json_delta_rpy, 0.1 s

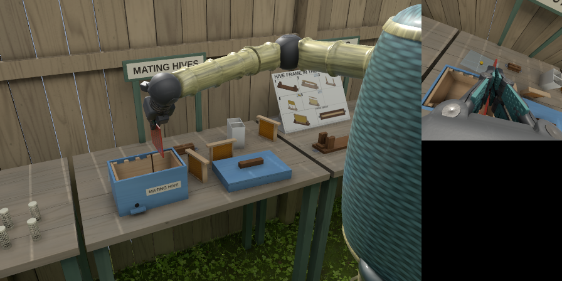R 795 154 1130, 70 -23 -68, -28 -96 4, 2. Base. Camera -78 685 1553, 67 -60 -44, -67 -74 -2

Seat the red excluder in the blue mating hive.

{"arm": {"position": {"x": 2.1, "y": 2.3, "z": -5.6}, "rotation": {"roll": 0.6, "pitch": 0.3, "yaw": -0.6}, "grip": 0.00}}
